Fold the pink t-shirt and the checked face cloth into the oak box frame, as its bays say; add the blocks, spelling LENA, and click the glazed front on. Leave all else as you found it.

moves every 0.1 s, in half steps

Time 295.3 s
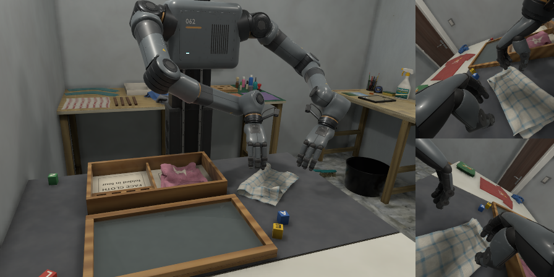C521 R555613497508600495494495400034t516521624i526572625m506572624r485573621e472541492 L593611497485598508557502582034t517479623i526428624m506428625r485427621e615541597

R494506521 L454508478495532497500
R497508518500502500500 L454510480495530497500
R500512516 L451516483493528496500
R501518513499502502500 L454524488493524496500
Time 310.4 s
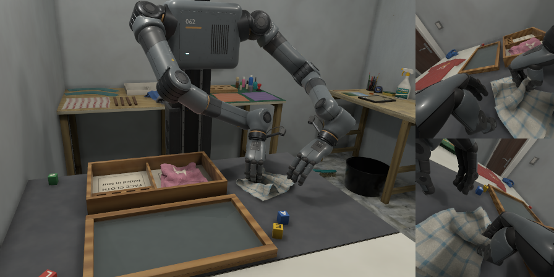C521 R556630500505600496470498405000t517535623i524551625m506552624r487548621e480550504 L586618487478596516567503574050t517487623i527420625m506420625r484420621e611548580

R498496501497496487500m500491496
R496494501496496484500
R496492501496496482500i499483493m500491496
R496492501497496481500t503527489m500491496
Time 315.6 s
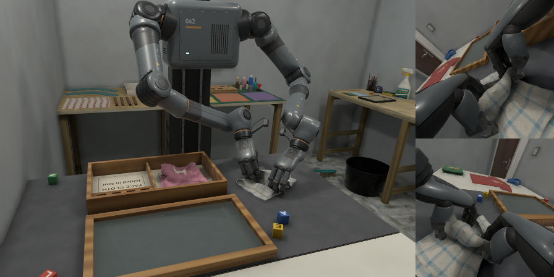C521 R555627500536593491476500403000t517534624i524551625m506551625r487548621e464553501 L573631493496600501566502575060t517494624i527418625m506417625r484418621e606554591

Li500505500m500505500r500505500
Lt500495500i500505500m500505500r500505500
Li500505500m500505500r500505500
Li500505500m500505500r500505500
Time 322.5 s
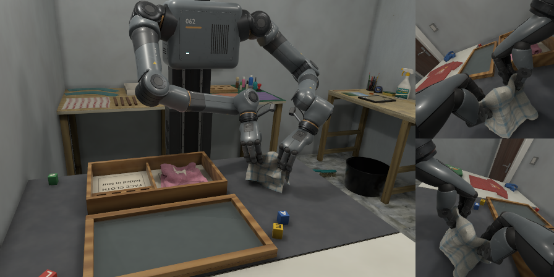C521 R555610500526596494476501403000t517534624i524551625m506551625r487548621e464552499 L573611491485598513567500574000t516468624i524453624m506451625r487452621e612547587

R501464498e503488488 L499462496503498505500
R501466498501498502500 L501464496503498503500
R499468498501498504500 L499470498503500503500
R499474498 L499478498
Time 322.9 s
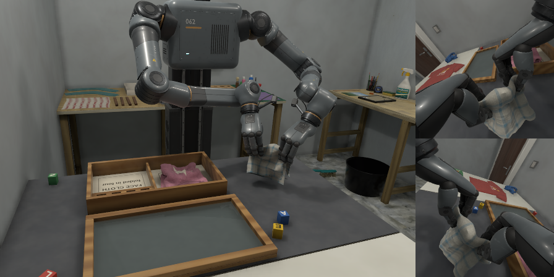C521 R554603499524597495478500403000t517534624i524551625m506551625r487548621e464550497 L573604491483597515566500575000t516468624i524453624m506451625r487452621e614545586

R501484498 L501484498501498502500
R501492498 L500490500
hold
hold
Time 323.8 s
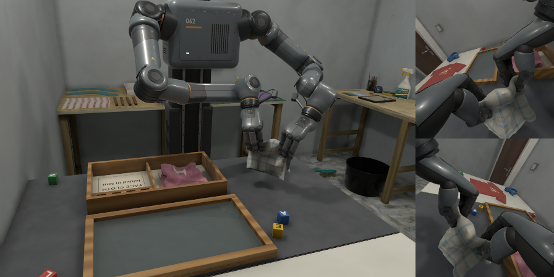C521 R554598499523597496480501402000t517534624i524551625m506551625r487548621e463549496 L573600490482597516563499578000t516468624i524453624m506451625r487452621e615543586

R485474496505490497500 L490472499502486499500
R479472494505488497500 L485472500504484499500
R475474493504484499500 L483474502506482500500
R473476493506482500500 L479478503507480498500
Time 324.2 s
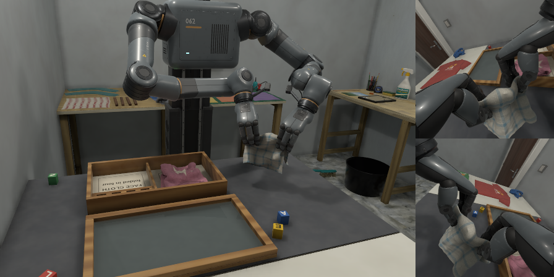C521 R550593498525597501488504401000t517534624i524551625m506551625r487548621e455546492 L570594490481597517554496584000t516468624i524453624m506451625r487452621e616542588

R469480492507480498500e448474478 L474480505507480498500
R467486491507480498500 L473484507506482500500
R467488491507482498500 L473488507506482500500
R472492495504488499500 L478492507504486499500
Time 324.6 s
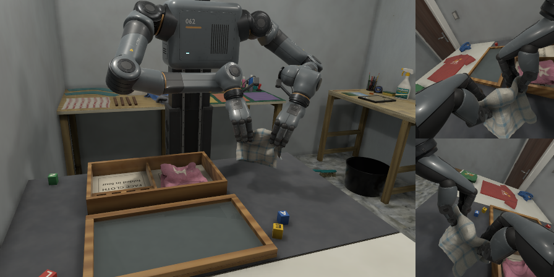C521 R543589496526596510503509400000t517535624i524551625m506551625r487548621e444541489 L564591492479596519542491591000t516468624i524453624m506451625r487452621e615543589

R482496497504492499500 L482496506502490499500
R492498498502494501500
R498500499 L498500501
hold
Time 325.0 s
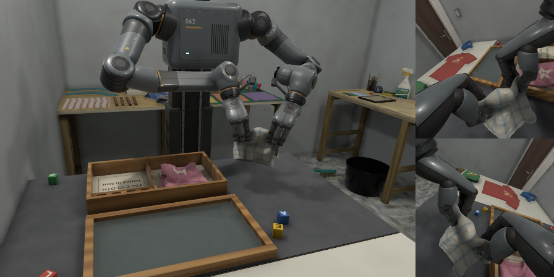C521 R540589496525596512508511401000t517535624i524551625m506551625r487548621e440540488 L562590493479596519537490592000t516468624i524453624m506451625r487452621e614544589

hold
hold
B500500496
B500500484
B500500467
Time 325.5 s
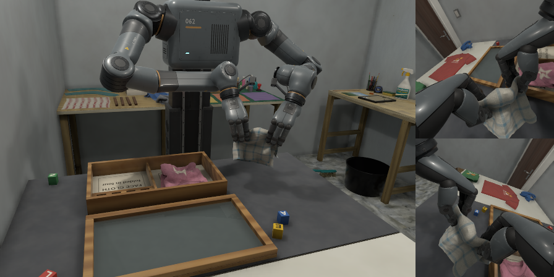C521 R539589495525596512506510401000t517535624i524551625m506551625r487548621e438540489 L561590492479596519539490592000t516468624i524453624m506451625r487452621e614544587

R497500497 B500500450
L494500498 B500500438
L494500498 B500500432
R498500501 B500500431
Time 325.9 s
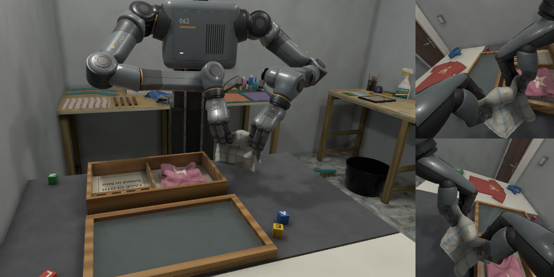C521 R523589489527596507489511401000t517535624i524551625m506551625r487548621e422540500 L543590482483596522554490584000t516468624i524453624m506451625r487452621e613544567

B500500435
B500500443
B500500455
B500500470
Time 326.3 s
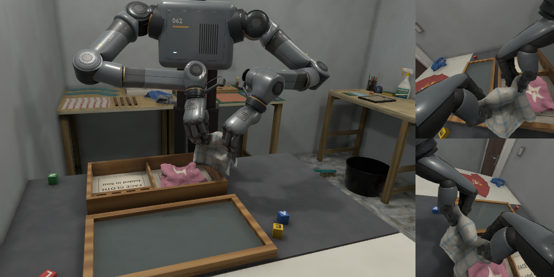C521 R507589486528596503473511404000t517534624i524550625m506551625r487548621e408540515 L526590476487596525567490574000t516468624i524453624m506451625r487452621e607544547

B500500487
R504500501 L504500501
hold
hold
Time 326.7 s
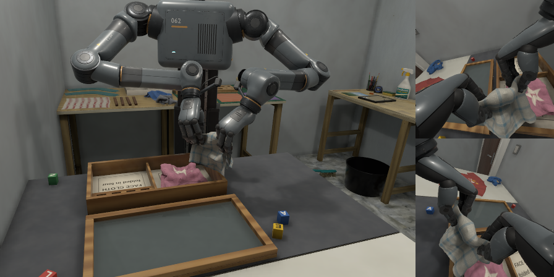C521 R503589486528596502470511405000t517534624i524550625m506551625r487548621e407540517 L522590475488596525569490571000t516468624i524453624m506451625r487452621e607544545

L500498500
hold
hold
hold
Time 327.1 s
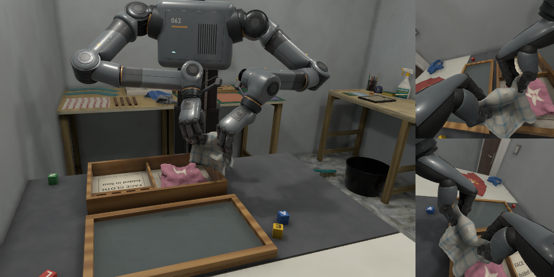C521 R503589486528596502470511405000t517534624i524550625m506551625r487548621e407540516 L522590475488596525569490572000t516468624i524453624m506451625r487452621e607544545

hold
hold
hold
R487500501500498500500 L489500501500498500500
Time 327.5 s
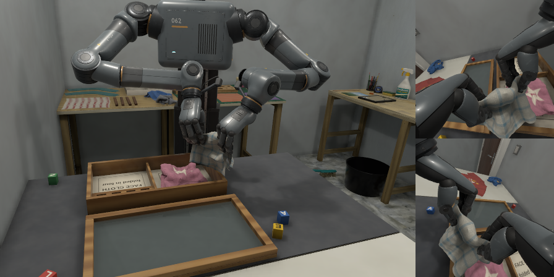C521 R503589486528596502470510405000t517534624i524550625m506551625r487548621e407540516 L522590475488596525569490572000t516468624i524453624m506451625r487452621e607544545

R477500500502494501500 L478500505502494501500
R465500501502492499500 L467498508502490499500
R454500500503490497500 L459498508502488499500
R444500502503486497500 L449500511502488499500
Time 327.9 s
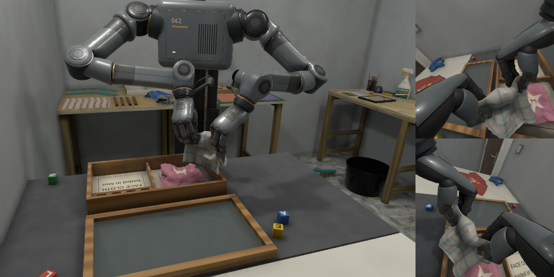C521 R498589486528596504474512404000t517534624i524550625m506551625r487548621e399537520 L517590476487596526565489575000t516468624i524453624m506451625r487452621e603547543

R439500503502484499500e436458533 L445500512504486499500
R439500503504484499500e437454535 L445500514504484499500
R439500503504486499500e442456540 L446500517504484499500
R441500505505486497500e445452543 L446500517503486497500
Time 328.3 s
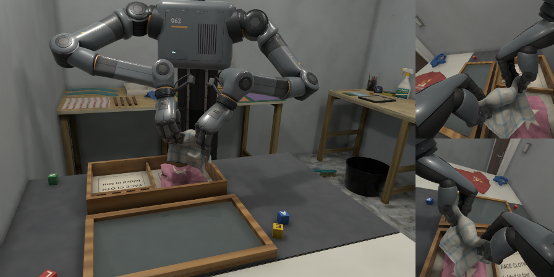C521 R483589487529595510487515402000t517534624i524550625m506551625r487548621e385528528 L504590479484595527555486582000t516468624i524453624m506451625r487452621e596553541

R440500507503484497500e451448545 L445500519503486497500
R442500508504484499500 L445502519504484499500
R442502508504484499500 L445502521506484500500
R444500508504484499500 L446502523506484500500
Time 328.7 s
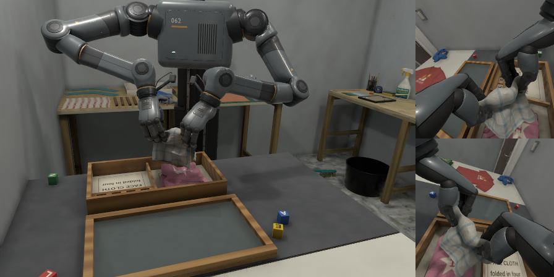C521 R471589489528595517499518402000t517535624i524550625m506551625r487548621e375517538 L492590483483594528545482587000t516468624i523453624m506451625r487452621e587559538

R444500510506484500500 L448502524506484500500
R443502512506484500500 L448502524506484500500
R443502512506486500500 L446500525506484500500
R443502512506486500500 L445500527506484500500
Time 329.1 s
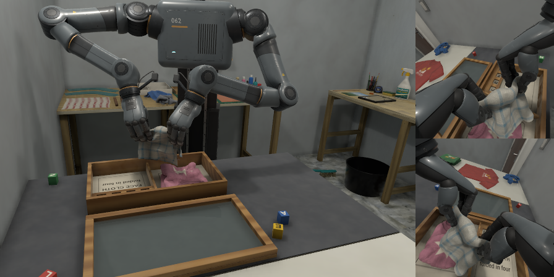C521 R458589491526594524510522403000t517535624i524550625m506551625r487548621e370506547 L480591488479593530534478591000t516468624i523453624m506451625r487452621e577564537

R445502514506484500500t503528488 L445502529506484500500
R445502514508482500500 L447504529506484500500
R446502515508484500500 L449504530506484500500
R448504515506484500500 L449504530506484500500
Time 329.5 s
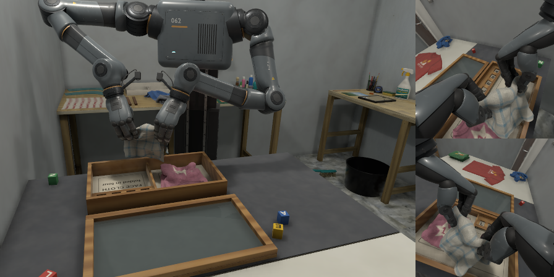C521 R446590495523592532522527406000t517535624i524550625m506551625r487548621e368496554 L469591495476592532523474594000t516468624i523453624m506451625r487452621e566568537

R448504517506484500500 L448504532506484500500
R450504518506484500500 L450504532506484500500
R451504520506484502500 L452504533506484502500e463502492
R453506521506484502500 L452506533506484502500e470494480
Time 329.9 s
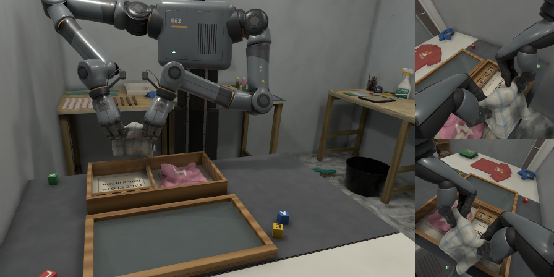C521 R436591499520591537532530410000t517535624i524550625m506551625r487548621e368490559 L459592501473590533513470594000t515468624i523453624m506451625r487452621e556570538

R456508519506482502500 L454508533504484501500e465498491
R458510520506482502500 L453510535504484501500
R457512522506484502500 L455512536506484502500
R461512523504484501500 L458510534506486502500
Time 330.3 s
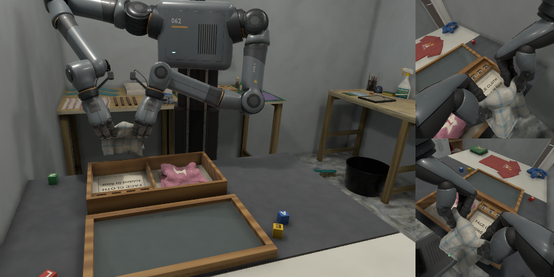C521 R425593504514589544543534417000t517535624i524550625m506550625r487548621e368487562 L447594509467589532500466594000t515468624i523453624m506451625r487452621e547570538

R467510522504486501500 L463510532504488501500
R475508516504488501500 L473508524504490501500
R483506510502492501500 L483506516502492501500
R493502504502496501500 L492504508
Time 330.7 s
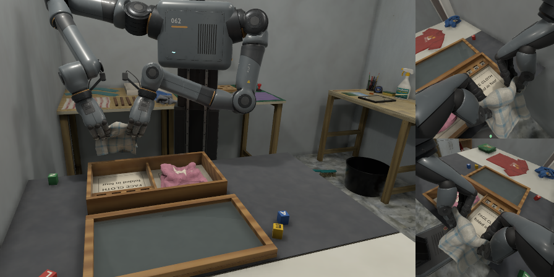C521 R420595508510588546550536421000t517535624i524550625m506550625r487548621e369486563 L441596515465588532493464593000t515468624i523453624m506451625r487452621e541571542

L497500503
R500500500
hold
hold
hold
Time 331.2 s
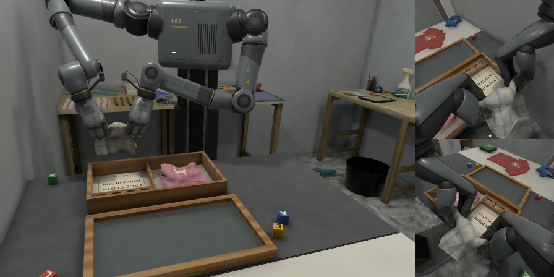C521 R419595508509588547550537422000t517535624i524550625m506550625r487548621e369486563 L440596515464588531492464593000t515468624i523453624m506451625r487452621e541571542

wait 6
R501504498 L501506498502500501500
R501510496 L501512498
R502518492502500501500 L502518494502498501500
R504524491 L502522492502498501500
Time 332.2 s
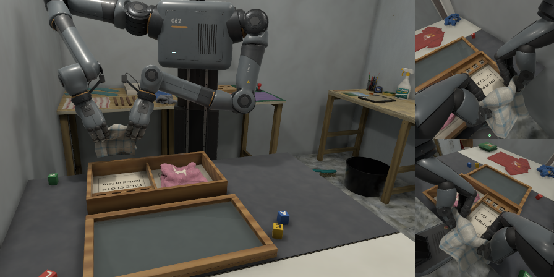C521 R419597507509588548550537422000t517535624i524550625m506550625r487548621e368488561 L440598515464588532492463593000t515468624i523453624m506451625r487452621e541571542

R506526487501500502500 L503526490504500501500
R504526485503500503500 L503526488
R506526485e505518466 L504526486502500501500
R507526483e504516468 L506524485e510498492
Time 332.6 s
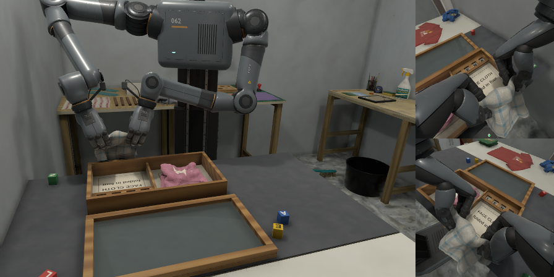C521 R420603504508587550550539423000t517535624i524550625m506550625r487548621e369492555 L441604512464587534492461592000t515468624i523453624m506451625r487452621e542571542

R508522479500500500500 L507524483502500501500
R508522479 L507522481
R508522479 L508522479
R508520477 L509520475
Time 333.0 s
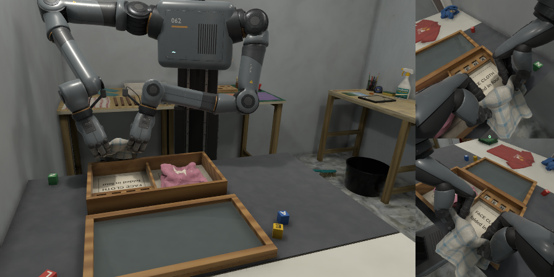C521 R422608500508586550550540423000t517535624i524550625m506550625r487548621e370497549 L442609508464586535493460591000t515468624i523453624m506451625r487452621e544571541

R510520476 L509520473
R510520476 L509520473
R509518475 L509518475498500501500
R509518475498500499500 L509518475
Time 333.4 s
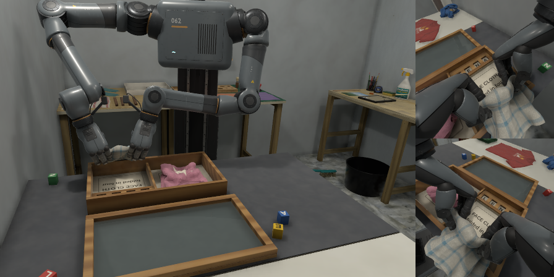C521 R424612494508586550550540423000t517535624i524550625m506550625r487548621e371501544 L444613503463586534493460592000t515468624i523453624m506451625r487452621e545570540

R509518475496500499500 L509518475496500499500
R508518477494500498500 L509516475
R508518477494500498500 L509518475496498499500
R510518476496500499500 L509518475494498498500
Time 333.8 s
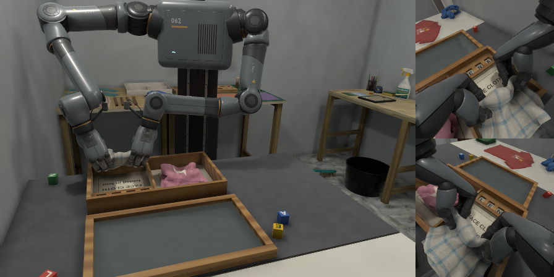C521 R425616490509588547550537422000t517535624i524550625m506550625r487548621e373505540 L446617498464587533493462592000t515468624i523453624m506451625r487452621e546570538

R510516476496500499500 L509516475494500498500
R509516475494500498500 L509514475494500498500
R509516475492500498500 L510516476495500497500e504494485
R510514476492500498500 L510514476493500496500
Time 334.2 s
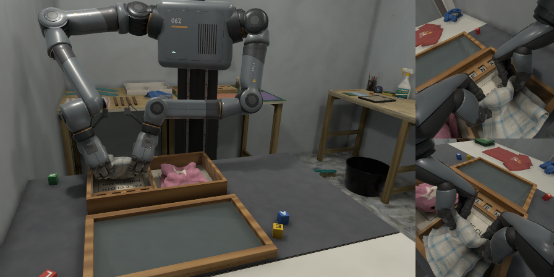C521 R428620483510589544551533421000t517535624i524551625m506550625r487548621e375509537 L448621492465589529492467594000t515468624i523453624m506451625r487452621e546569536

R509514473492500498500 L509514473490500497500
R509514473490500497500 L509512475490500497500
R508512477490500497500 L508512477492500498500
R507510481492500498500 L508510479492500498500
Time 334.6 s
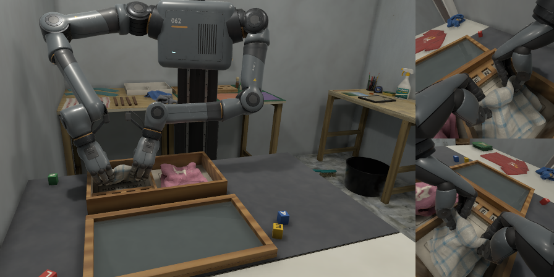C521 R430623478512592538552527419000t517535624i524551625m506550625r487548621e376513535 L450624486467592523491473596000t515468624i523453624m506451625r487452621e547568534

R504508485492500498500 L507508483494500498500
R505506489 L503506488496500499500
hold
hold
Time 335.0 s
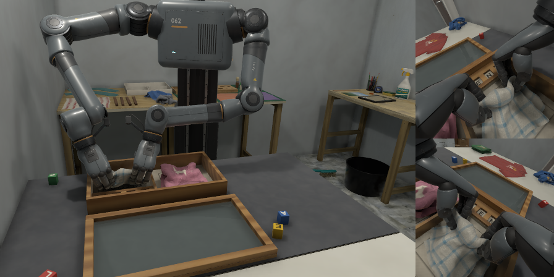C521 R431624475513593535552524418000t517535624i524551625m506550625r487548621e377514534 L451625483468593520491476597000t515468624i523453624m506451625r487452621e547568533

L502500501
hold
hold
hold
R501498496495500497500t502525490i499485493m500493496r500502501 L499498496494500498500t504474490i499512494m500507495r500498501
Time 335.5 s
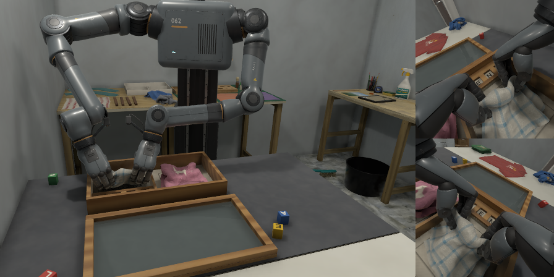C521 R431624475513593535552524418000t517535624i524551625m506550625r487548621e377514534 L451625483468593520491476597000t515468624i523453624m506451625r487452621e547568534

R502496492491500496500t501510496i500499498m500504498r499508501 L500496494491500496500t503488496i500498500m500496499r499489501
R500498494488500497500t500493500i501514500m500513500r498518501 L499496496489500495500t502504500i501485502m500485500r499484501
R501498496488500497500t499487501i502519500m500516500r498520500 L501496496488500497500t501511501i502478501m500482500r499483500
R502498501489500495500t499483501i502519499m500514499 L501498498488500497500t501514501i502479499m500484499r499490499
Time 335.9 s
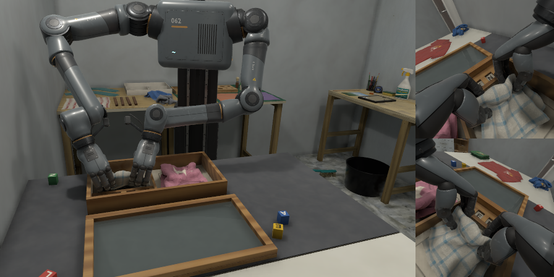C521 R431624473515595529552517416007t517534623i524557625m506559625r486560622e376514536 L451625482471595514491483598007t517467623i524444625m506442625r486440622e547568533

R503496497487500494500t500490501i501510500m500510500r499510500 L502498501488500497500t500509501i501488499m500490500r499492499
R503498495489500495500t500497500m500505500r499507500 L503498497489500495500t500503500
R502498494489500495500r499508500 L502498494489500495500i500500501r500495500
R504498493488500497500i500499500r499508500 L502498492488500497500i500501500
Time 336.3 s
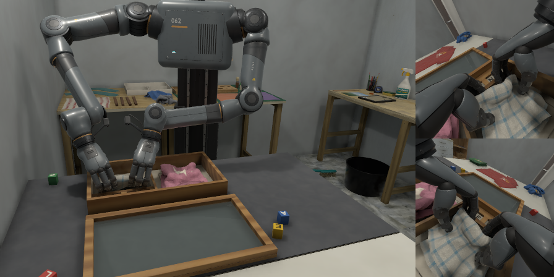C521 R431623472519596519553507415033t517522624i526572625m506571624r485570620e375515539 L451624481474596504490493599033t517478624i526428625m506429625r485430621e546568534

R503500495488500497500 L502498494488498497500
R504498493489500495500r500505501 L502498494489498495500
R502498492489500495500 L500498494489500495500r500499501
R504498491489500495500 L503498490488502497500
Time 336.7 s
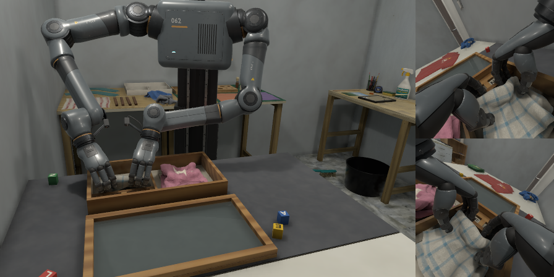C521 R431622471521597511552498415032t517522624i526571625m506571625r485571620e374518543 L451624479477597496490502599033t517478624i526429624m506429625r485429621e546568533

R504500491489500495500r500504502 L505500489488500497500
R505498489488498497500 L505500489489500495500
R505498489488498497500 L503500490489500495500e499494489
R506498485489500495500 L503498488488500497500r500498500
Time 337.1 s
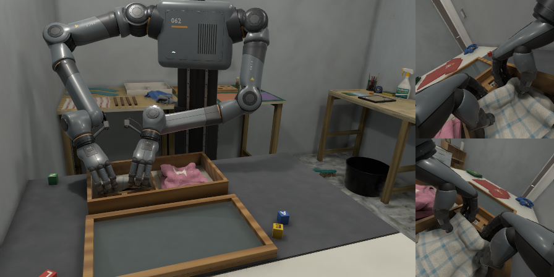C521 R432622469524597503553489416032t517522624i526571625m506571625r485572621e373521546 L452623477480597487490511599033t517478624i526429624m506429625r485430621e545567532

R504500486489500495500 L506500485488500497500
R504500485488500497500 L504500485490500497500r500499500
R506502487490500497500r500501500 L504500485490500497500
R504500493493500496500r500497499 L503498490r500501500
